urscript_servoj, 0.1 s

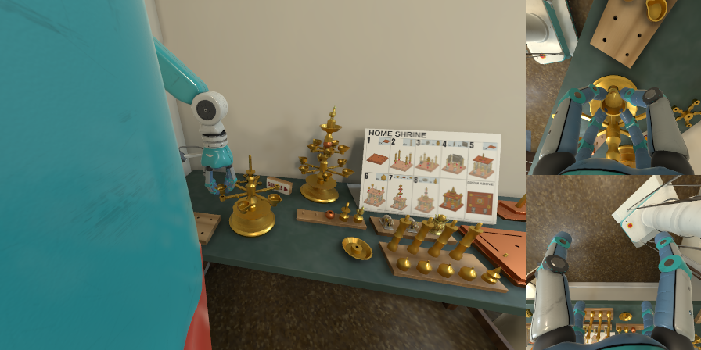R joints 64 47 -70 137 75 -94 6, 276 -151 251, 0 0 -100, -8 100 0, 126, tips 0 -73 123, 72 0 123, 0 72 123, -72 0 123. L joints -5 103 -37 122 77 -48 -23, 230 507 152, 0 0 -100, -58 82 0, 27, tips 0 20 123, 20 0 123, 0 -20 123, -20 0 123. Torso joints 559. Base. Head 60 28. Camera 121 79 421, 44 76 -47, 87 -50 0
servoj([1.1136, 0.8182, -1.2175, 2.3902, 1.3068, -1.6390, 0.0970]) # right
rq_move(0) # right
set_thumb([0.000, -0.073, 0.123]) # right
set_index([0.072, 0.000, 0.123]) # right
set_middle([0.000, 0.072, 0.123]) # right
set_ring([-0.072, 0.000, 0.123]) # right
servoj([-0.0892, 1.7918, -0.6526, 2.1284, 1.3489, -0.8293, -0.4025]) # left
rq_move(201) # left
set_thumb([0.000, 0.020, 0.123]) # left
set_index([0.020, 0.000, 0.123]) # left
set_middle([0.000, -0.020, 0.123]) # left
set_ring([-0.020, 0.000, 0.123]) # left
set_torso([0.559])
set_base([0.000, 0.000, 0.0000])
set_head([1.0482, 0.4922])

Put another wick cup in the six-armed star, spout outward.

servoj([-0.0857, 1.7596, -0.6589, 2.1130, 1.3236, -0.8413, -0.3995]) # left
rq_move(231) # left
set_thumb([0.000, 0.012, 0.119]) # left
set_index([0.008, 0.000, 0.117]) # left
set_middle([0.000, -0.006, 0.117]) # left
set_ring([-0.007, 0.000, 0.118]) # left
set_base([0.000, 0.000, -0.0003])
